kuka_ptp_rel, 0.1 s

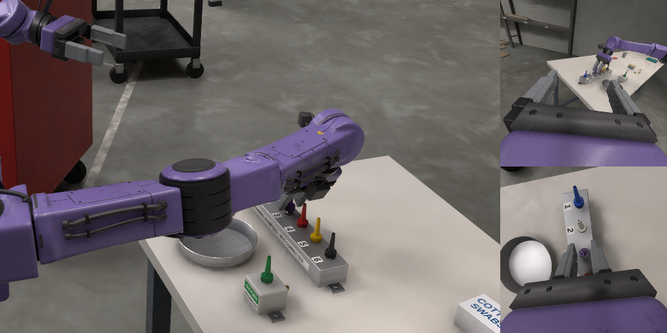R joints 94 8 77 39 107 85 -92, 658 -2 64, -2 53 -85, 100 4 0, 28. L joints 112 124 78 130 -19 -47 131, 427 358 241, 74 -67 -11, -67 -74 0, 94. Torso joints 653. Camera -22 -1131 819, 41 78 -47, 90 -43 8

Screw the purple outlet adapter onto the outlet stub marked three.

R: PTP_REL {A1 0.36, A2 2.46, A3 0.35, A4 4.71, A5 -0.15, A6 -3.97, A7 6.52}
R: GRIP(2.0)
